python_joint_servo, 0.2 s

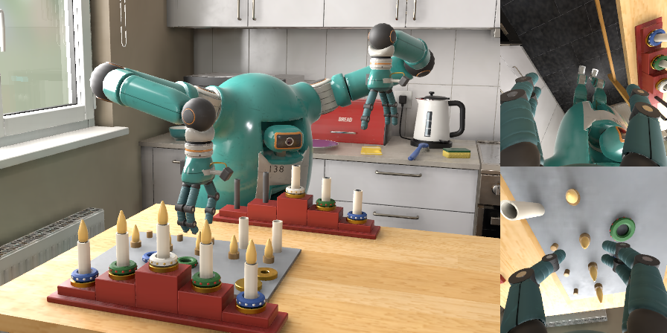R joints 90 101 -86 102 -76 78 -95, 400 -472 81, -1 1 -100, 40 -92 -1, 54, tips 0 -36 145, 12 35 147, -12 35 147. L joints 111 69 -62 117 -62 101 -1, 350 155 251, 1 0 -100, 19 -98 0, 126, tips 0 75 145, 12 -74 147, -12 -74 147. Torso joints 475. Base. Camera 1485 -1167 467, -78 60 -20, 61 79 1
right.servo_j([1.565, 1.766, -1.506, 1.779, -1.320, 1.369, -1.658])
right.gripper.move(0.054)
right.move_thumb(0.000, -0.036, 0.145)
right.move_index(0.012, 0.035, 0.147)
right.move_middle(-0.012, 0.035, 0.147)
left.servo_j([1.933, 1.198, -1.085, 2.048, -1.077, 1.766, -0.011])
left.gripper.move(0.126)
left.move_thumb(0.000, 0.075, 0.145)
left.move_index(0.012, -0.074, 0.147)
left.move_middle(-0.012, -0.074, 0.147)
torso.move(0.475)
base.move(0.000, 0.000, 0.000)

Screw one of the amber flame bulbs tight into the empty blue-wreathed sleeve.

right.servo_j([1.548, 1.750, -1.512, 1.772, -1.328, 1.345, -1.654])
right.gripper.move(0.045)
right.move_thumb(0.000, -0.031, 0.145)
right.move_index(0.012, 0.030, 0.147)
right.move_middle(-0.012, 0.030, 0.147)
